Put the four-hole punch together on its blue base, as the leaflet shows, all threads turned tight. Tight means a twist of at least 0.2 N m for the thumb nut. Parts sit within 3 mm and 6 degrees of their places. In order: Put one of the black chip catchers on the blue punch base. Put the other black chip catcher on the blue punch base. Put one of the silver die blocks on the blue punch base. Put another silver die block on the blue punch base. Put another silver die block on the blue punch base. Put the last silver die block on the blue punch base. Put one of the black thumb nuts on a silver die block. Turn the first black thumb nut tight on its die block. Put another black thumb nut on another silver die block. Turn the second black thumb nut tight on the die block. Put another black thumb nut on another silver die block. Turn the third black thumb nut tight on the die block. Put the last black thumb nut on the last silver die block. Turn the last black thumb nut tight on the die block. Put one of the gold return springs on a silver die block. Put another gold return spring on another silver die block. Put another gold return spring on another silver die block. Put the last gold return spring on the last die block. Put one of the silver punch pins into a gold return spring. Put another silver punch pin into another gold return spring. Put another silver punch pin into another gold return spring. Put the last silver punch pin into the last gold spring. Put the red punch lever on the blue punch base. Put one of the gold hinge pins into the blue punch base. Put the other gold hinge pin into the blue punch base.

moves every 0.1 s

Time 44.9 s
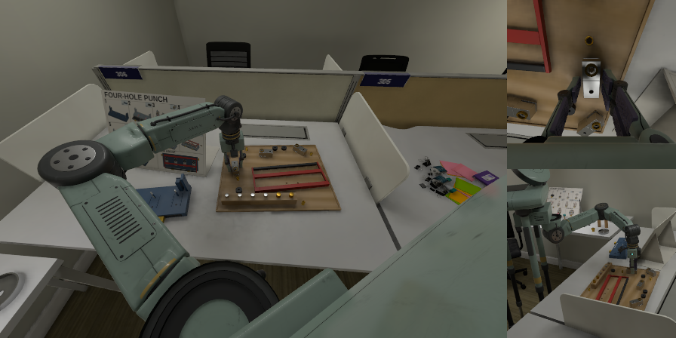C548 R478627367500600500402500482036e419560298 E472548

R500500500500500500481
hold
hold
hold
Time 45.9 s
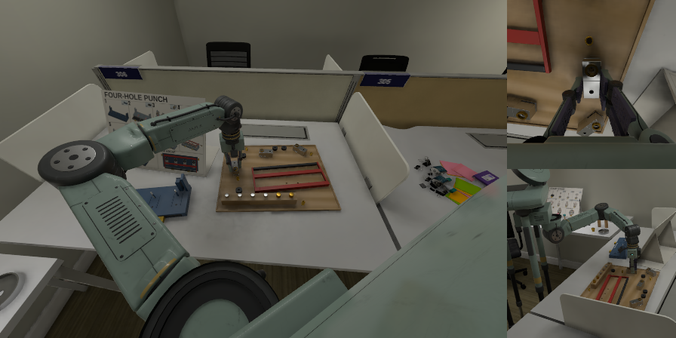C548 R478627367500600500402500482025e419560298 E472548

R499487500
R497472499
R489458496e498478489
R480453491
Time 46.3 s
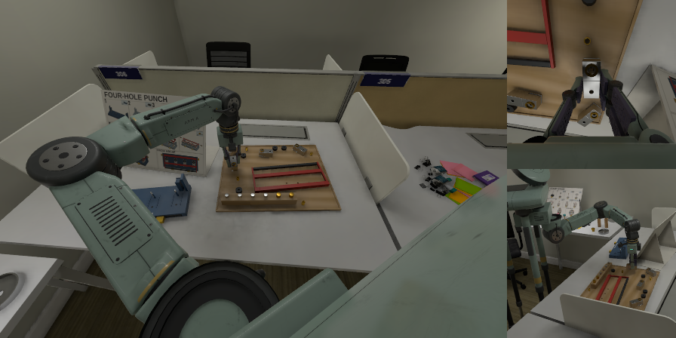C548 R476618366500600500402500482025e419555296 E472548

R469458486
R460467482
R453477480499501500500e481493464
R449483478499502500500e482494462
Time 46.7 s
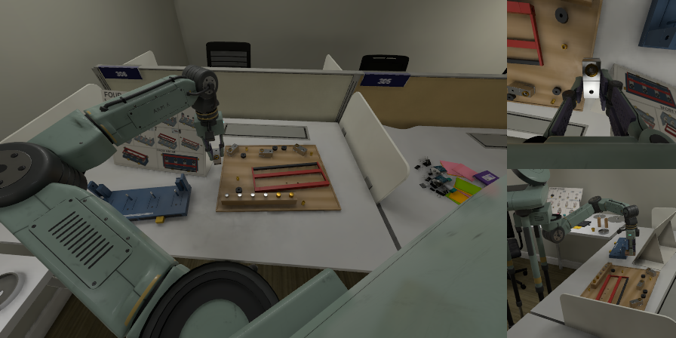C548 R461604360500600500401501483025e412550283 E472548

R449489478e483498462
R449493478500501501500e484503463
R449497478500501501500e486505464
R448499478500501500500e488505465
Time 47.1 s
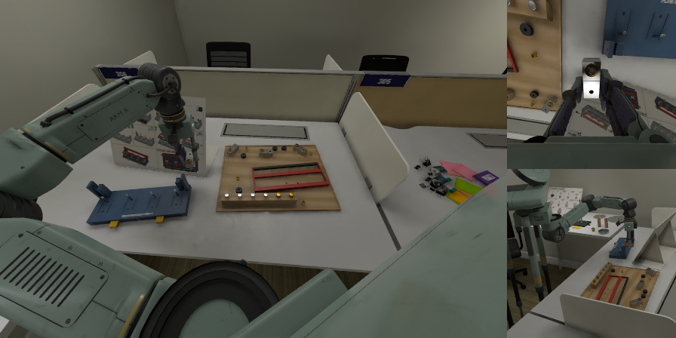C548 R439600351500600500401500485025e405551268 E472548

R447501478499501500500e490505466
R447501478e492505469
R448502477500501501500e493507469
R448501477500501500500e494507470
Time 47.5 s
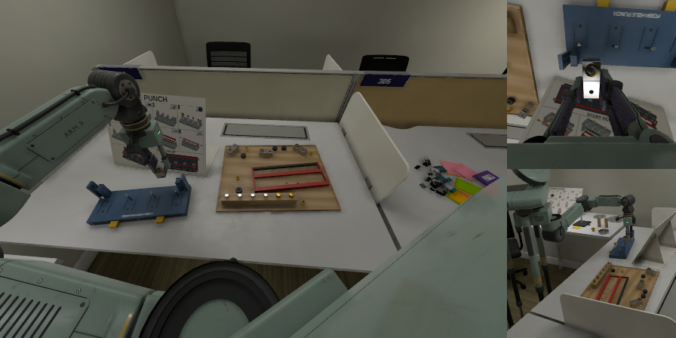C548 R417601342500600500401500486025e401553254 E472548

R449502478500501500500e496506474
R448502478500501500500e497506477
R448502478500501501500e498505480
R448501478500501501500e499503483
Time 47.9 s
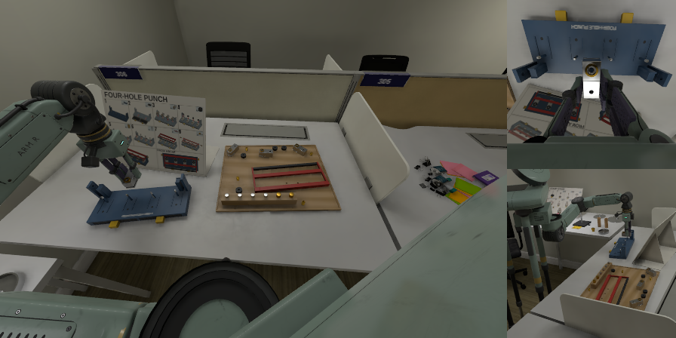C548 R396602333501600500401501488025e400556244 E472548

R449503478e499505485
R450505478500501500500e499507487
R455511481e499507490
R463516484500501501500
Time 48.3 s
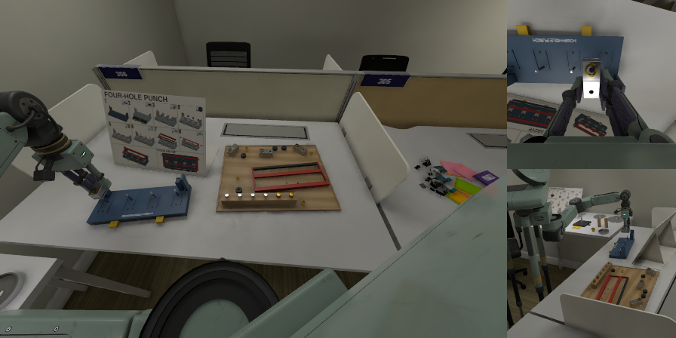C548 R375605325501600501401501489025e399559239 E472548

R477519490
R490516496
R498510500
hold
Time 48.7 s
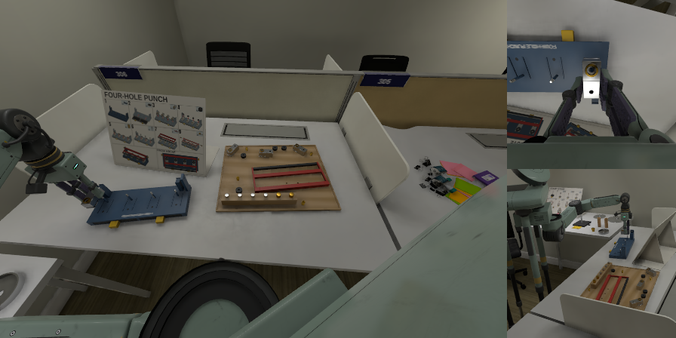C548 R369612322500600500401500490025e398563237 E472548

hold
hold
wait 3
R500502500
R501505500
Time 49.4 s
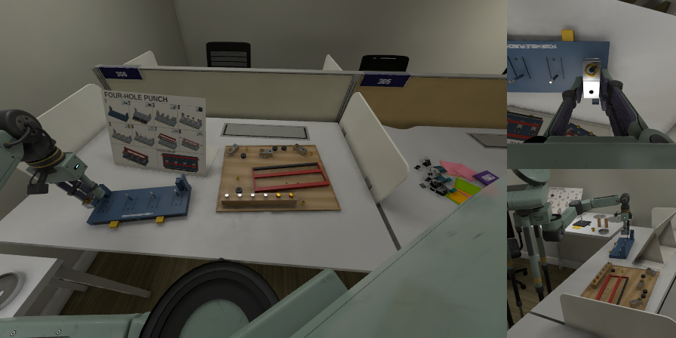C548 R369612322500600500401500490025e398563237 E472548

R501507500
R501506501
R501507501
R501507501
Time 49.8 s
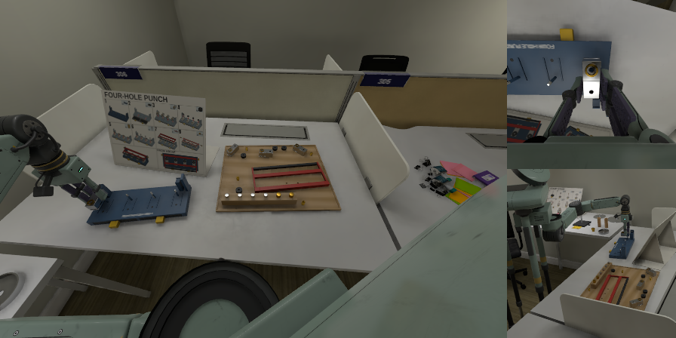C548 R369615322500600500401500490025e398565237 E472548

R500505500
R498502498
R499503498
R499503499
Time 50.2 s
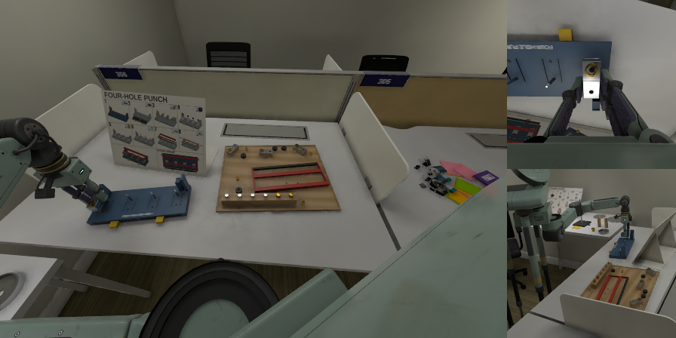C548 R369617322500600501401500490025e398566237 E472548

hold
hold
hold
R500499500
R500502500
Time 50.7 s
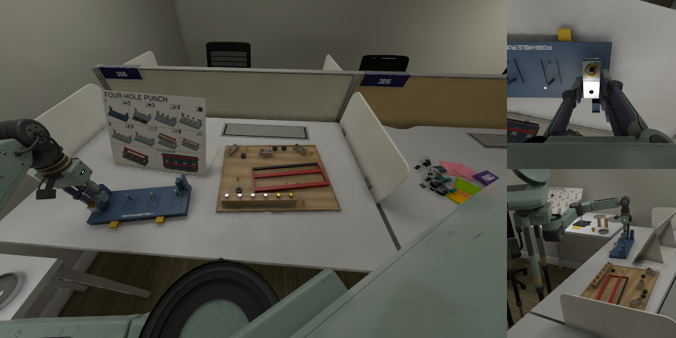C548 R369617322500600500401500490025e398566237 E472548

R501508501
R501511501
R500510500e500501499
R500508500
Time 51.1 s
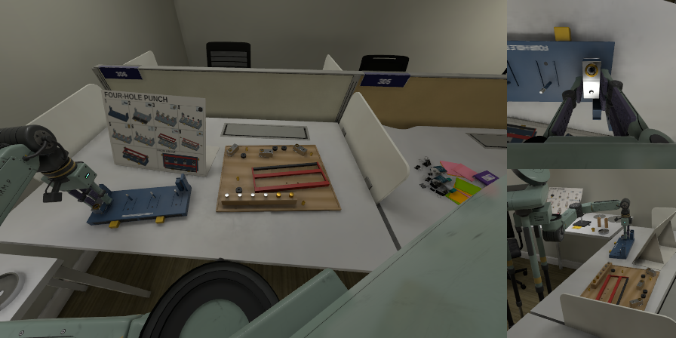C548 R369622322500600500401500490025e398568237 E472548

R500505500
R500503500
R500501500
hold
hold
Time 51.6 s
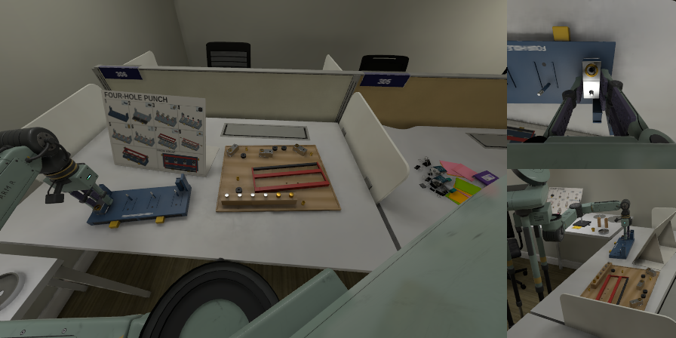C548 R369623322500600500401500490025e398568237 E472548

R500501500500500500510
R500501500500500500507
hold
hold
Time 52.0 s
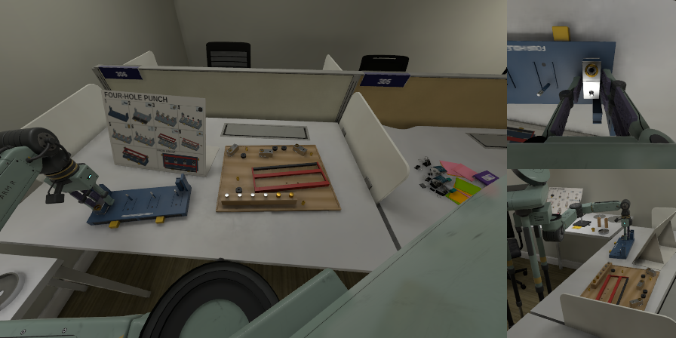C548 R369623322500600500401500490033e398568237 E472548

hold
hold
R500489500
R500477500500500500503
R500464500
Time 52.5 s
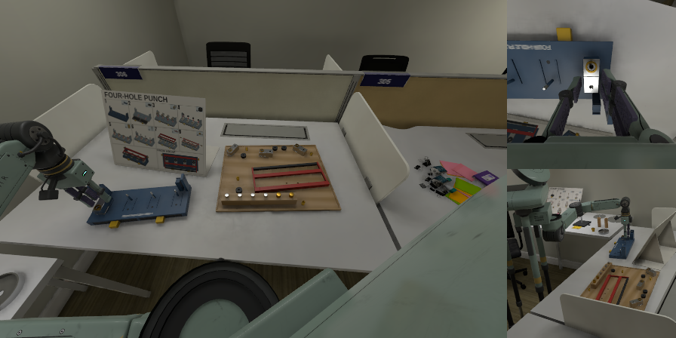C548 R369617322500600500401500490035e398566237 E472548

R500459500e503479504
R501460500e504477503
R501468500
R500478500
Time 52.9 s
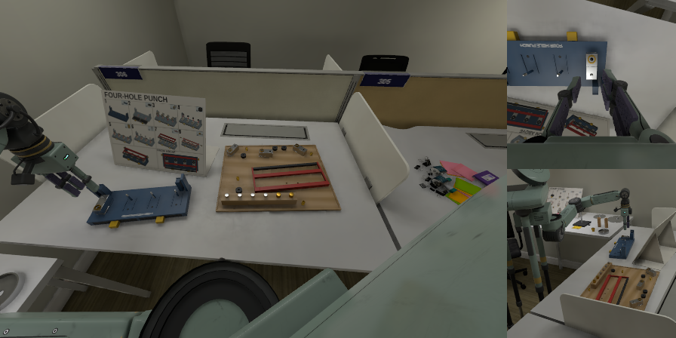C548 R369602322500600500401500490035e399558238 E472548

R500487501
R499494500
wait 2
R500500500
hold
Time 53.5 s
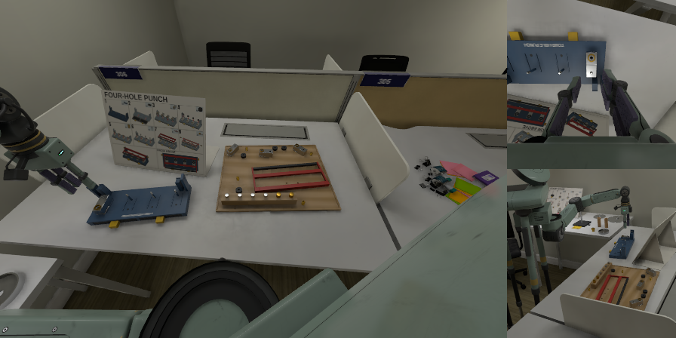C548 R369600322500600500401500490036e399557239 E472548

B496495493
B488486482
B479476470
B473470464
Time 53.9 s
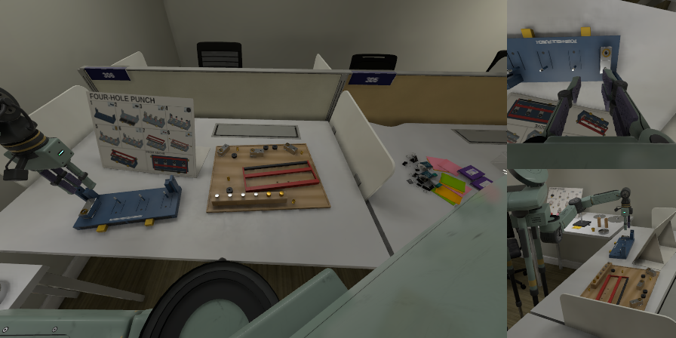C549 R369600322501600500401501490036e400557239 E472548

B472468462
B475472466
B483480475
B492491488
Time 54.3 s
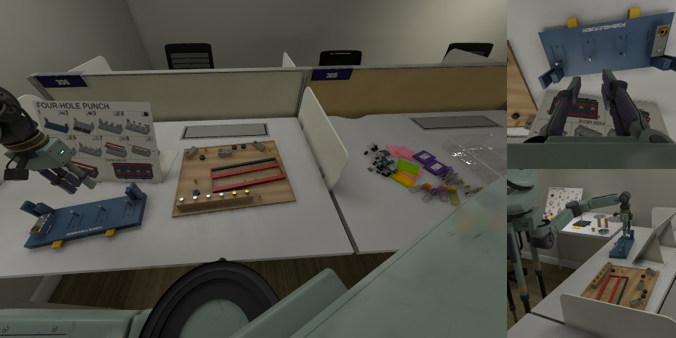C548 R369599322500600500401500490035e399557239 E472548

hold
hold
hold
hold
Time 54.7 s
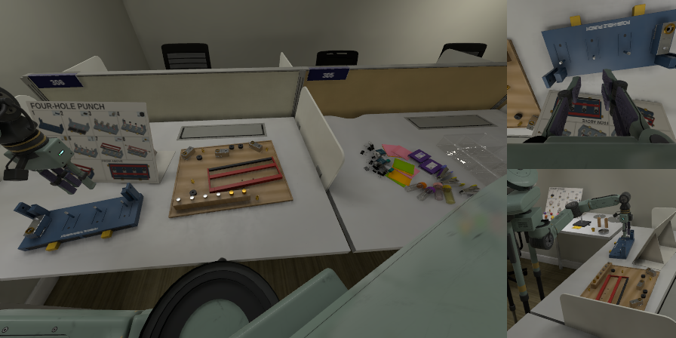C548 R369600322500600500401500490036e399557239 E472548

hold
hold
E507500
E529500
E561500
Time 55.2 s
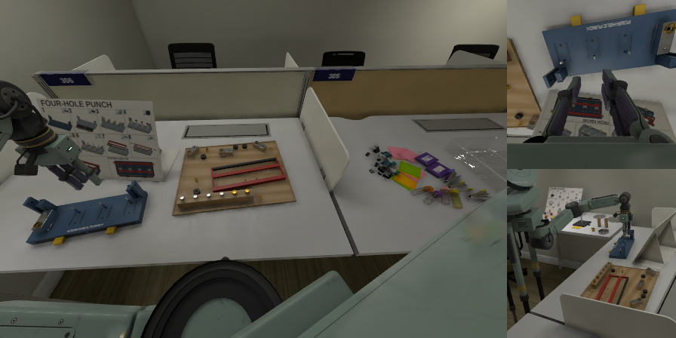C548 R375600329500600500400500495036e400557244 E475548

E594500
E616500
E620500
E604500
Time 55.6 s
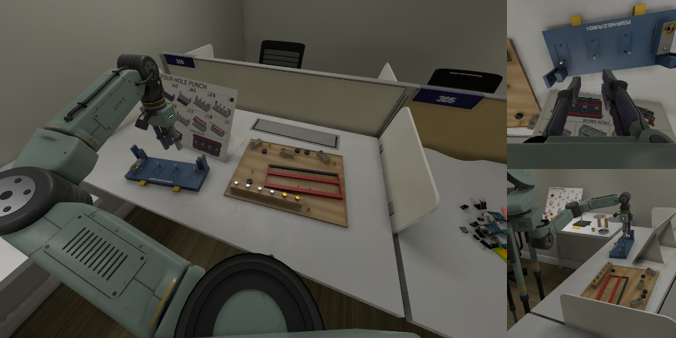C548 R432600372500600500408500540036e418557284 E501548

E571500
hold
hold
hold
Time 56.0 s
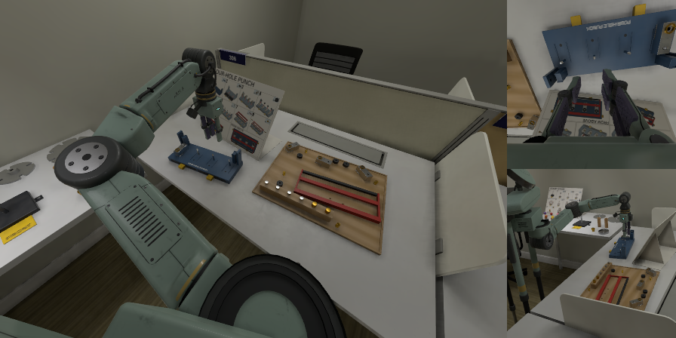C548 R460600381500600500417500556036e430557297 E512548

hold
hold
hold
R504486500
R511473500
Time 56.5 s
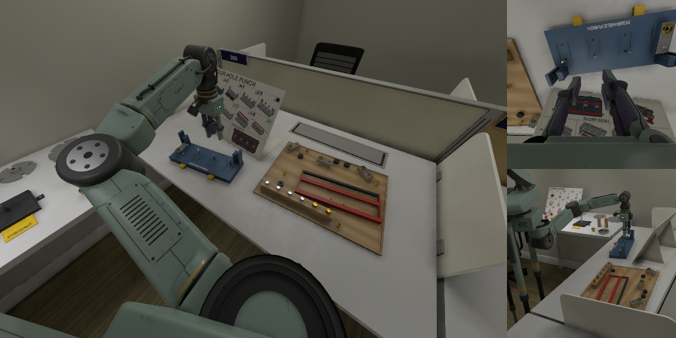C548 R462596381500600500417500556036e431556298 E512548

R527468499500501500500
R542473498500503500500e516483512
R553483498500508500500e519485515
R559491498500511500500
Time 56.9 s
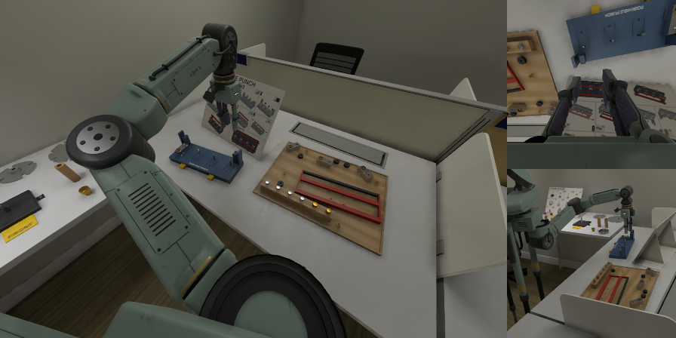C548 R479586380500600500422500562036e437550302 E512548

R560499498500512500500
R558503498500511500500e522500521
R560506498500510500500e525499521
R558507499500509500500e527500521
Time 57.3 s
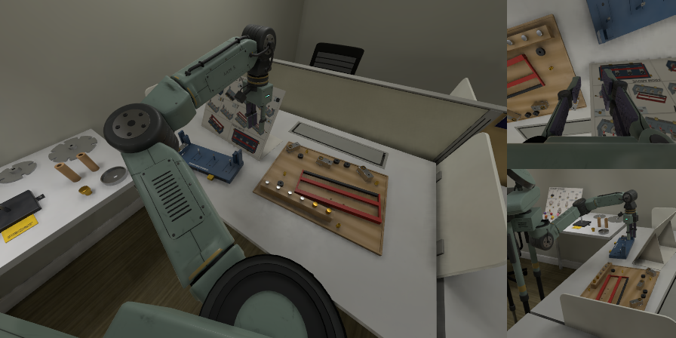C548 R503588379499600500432499573036e446549311 E512548

R559508501500510499500e530503523
R559509504500511499500e534503524
R558509509500511499500e539504524
R556509515500510500500e545505524
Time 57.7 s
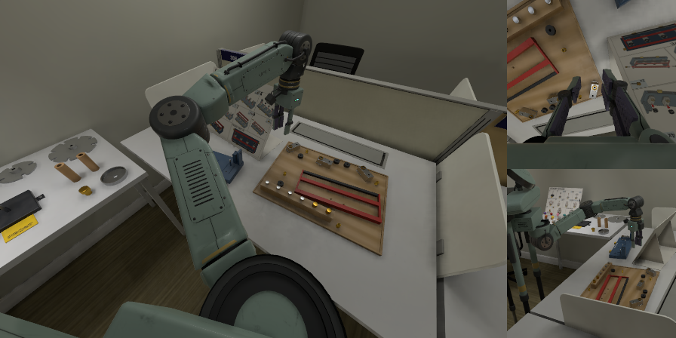C548 R528591381500600500444500583036e460550320 E512548

R550510526500509500500e550506523
R542512534501508500500e552508521
R531525535501507499500e543516517
R521539530501506500500e532522513
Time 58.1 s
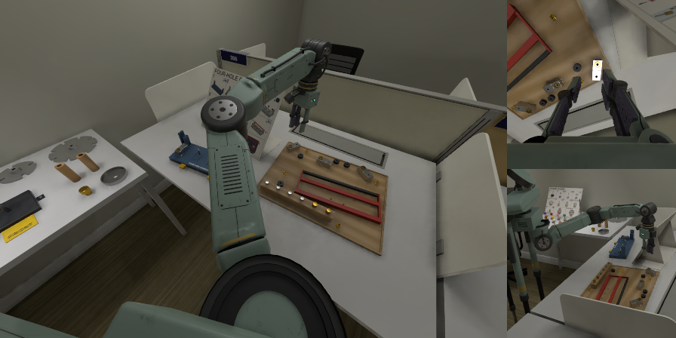C548 R544599393500600499453501588036e481554329 E512548

R511548521e517523509
R506546512
R501537505
R500525502501500499500
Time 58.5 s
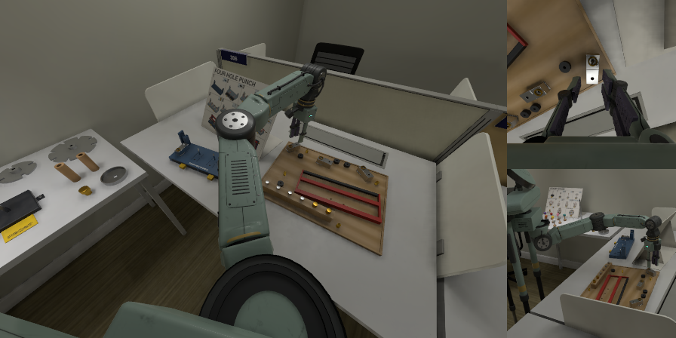C548 R546616398499600500455500589036e486563331 E512548

R499513501
R499504500
hold
hold
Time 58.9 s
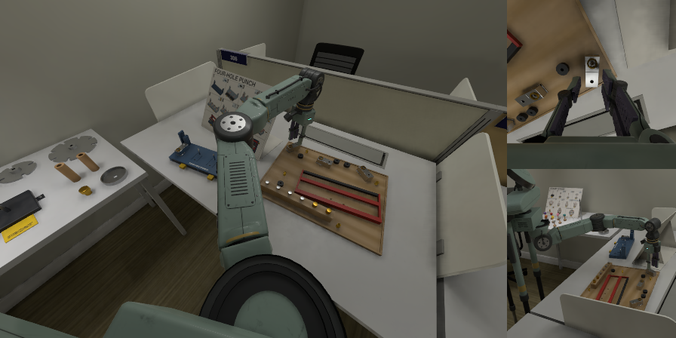C548 R546618398500600500455500589036e485565332 E512548

hold
R499508500500501500500
R498515500
R498520500
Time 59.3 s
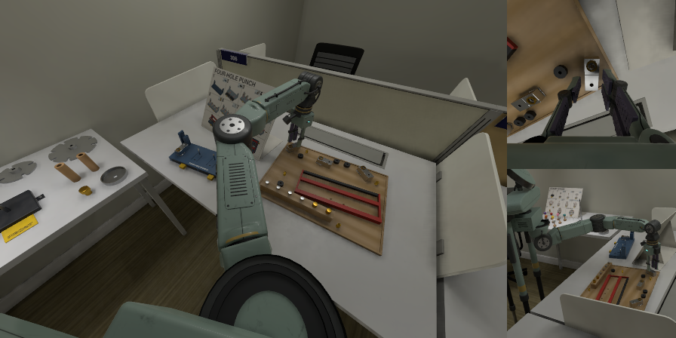C548 R546622398500600500456500590035e484567332 E512548

R500519501
R500515500e500503501
R500510500e499502500
R500504500e499502500
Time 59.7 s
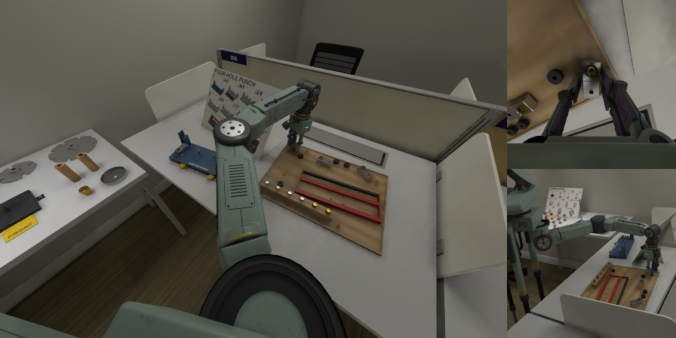C548 R546627398500600500456500590036e484569332 E512548

Re501501501
hold
R500499500500500500481
hold
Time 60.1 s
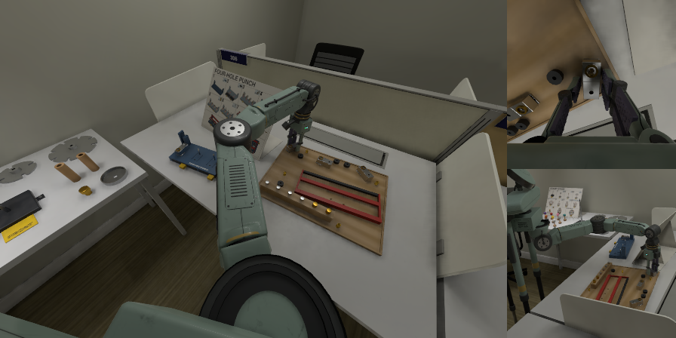C548 R546627398500600500456500590033e484569332 E512548

hold
hold
hold
hold
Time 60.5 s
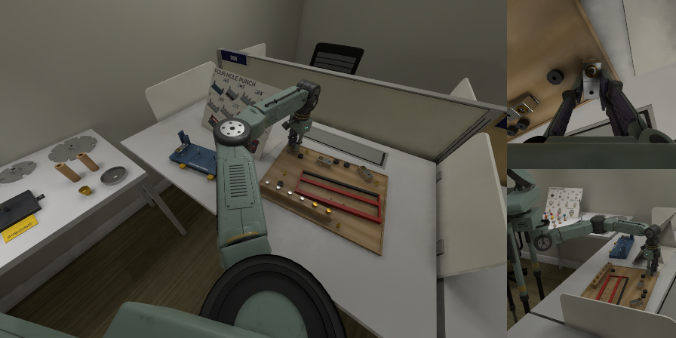C548 R546627398500600500456500590025e484569332 E512548

hold
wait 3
R499487499
R497473496
R488462487500497500500
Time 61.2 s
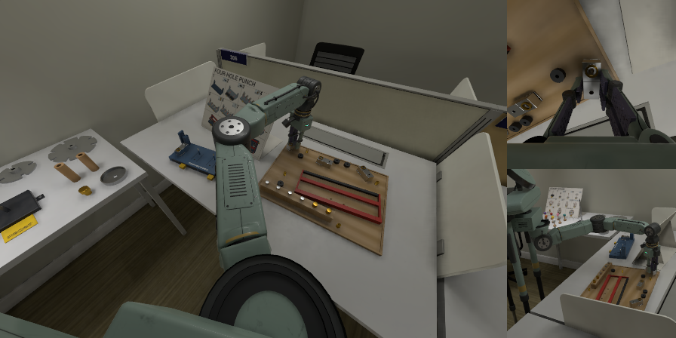C549 R545623397500600500456500590025e483567331 E512548

R477462475500493500500e467478489
R468470466500490500500e453481483
R463479460499488500500e449486479
R460486459499487500500e449490476
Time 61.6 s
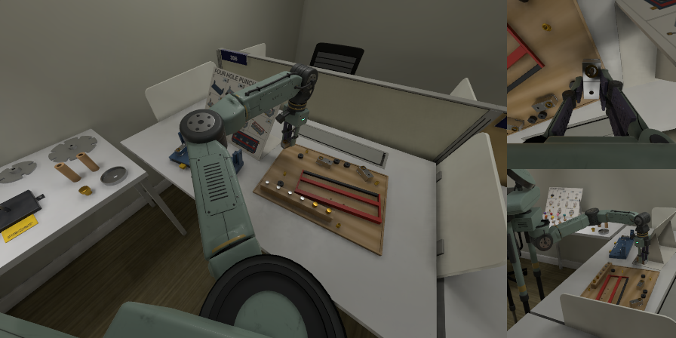C548 R534611385500600501445499583025e466560325 E512548

R458488462499486500500e452490473
R455488466499486500500e454491470
R451488470499486500500e456494468
R449488476498487500500e461496468
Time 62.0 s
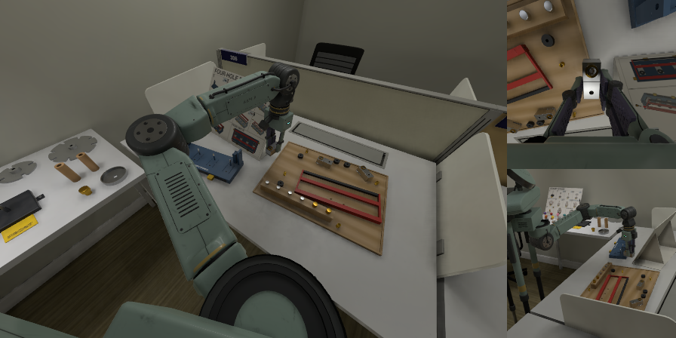C548 R515606371500600501430499571025e446557313 E512548

R447488481499487500500e464495466
R444488487499487500500e468494466
R445490492499487500500e473497469
R444495497499486500500e476499470
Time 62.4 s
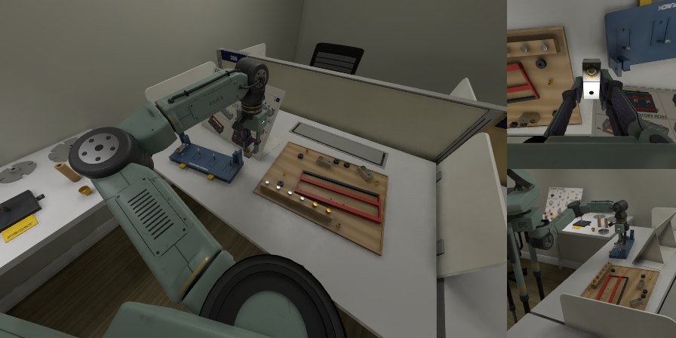C548 R493602366500600500418500557025e432555300 E512548

R445501498500486500500e479502473
R455513499500490501500e483508479
R467524500500495501500e487513485
R482527500e492513492
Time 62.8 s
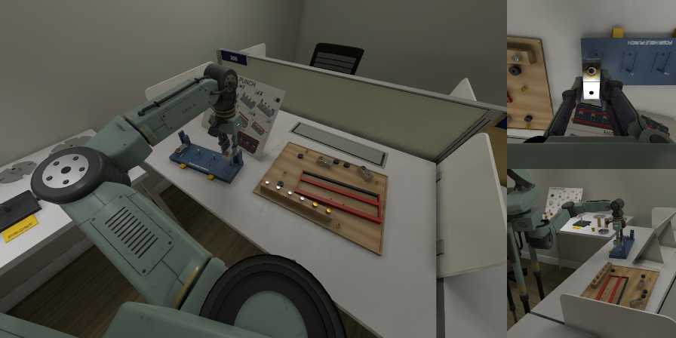C548 R474607365500600500410500544025e425558291 E512548

R493520500
R499510499
R500503500
hold
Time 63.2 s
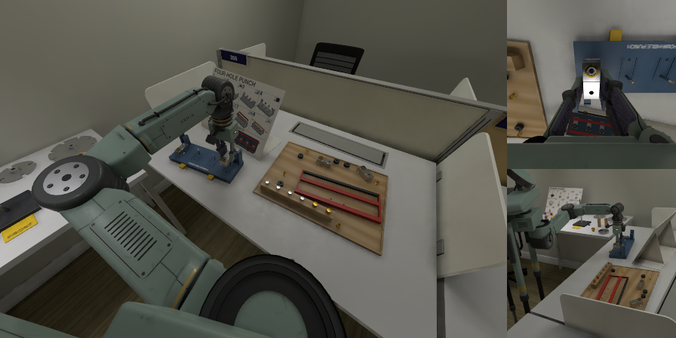C548 R472612365500600500410500544025e424561290 E512548

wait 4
R500501499
R499504498
R499506498
R500506500
